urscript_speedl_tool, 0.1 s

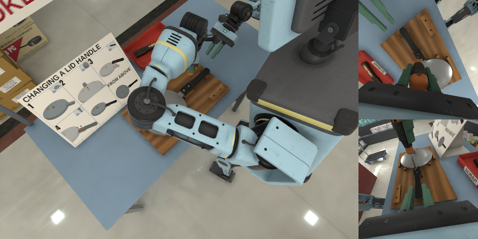R 135 825 619, -57 54 -62, -73 0 68, 20. L 43 757 511, 0 100 -1, -3 -1 -100, 33. Base. Camera 952, 0 94 35, 100 0 0

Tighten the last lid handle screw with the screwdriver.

speedl(in_tool([0.000, 0.000, 0.000, 0.00, 0.00, 0.00]), a=5) # right
rq_move(209) # right
speedl(in_tool([-0.006, -0.005, 0.002, 0.04, 0.00, -2.19]), a=5) # left
rq_move(254) # left
set_base([0.000, 0.000, 0.00])
